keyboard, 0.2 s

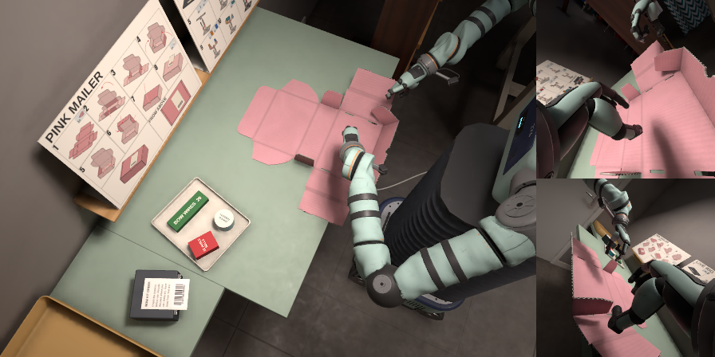R 382 1061 725, -40 89 -22, -77 -46 -44, 32, tips 13 9 91, 13 69 92, 5 37 62. L 234 1072 580, -3 96 27, 0 27 -96, 23, tips 13 -15 104, 14 -64 105, 5 -37 57. Base. Camera 1178, 1 92 40, 100 -1 0

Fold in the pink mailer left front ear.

R> a4 s3 thumb 0 -2 2 index 0 2 3 L> d4 s5 z5 thumb -1 8 -2 index -1 -6 -3 middle 0 0 3
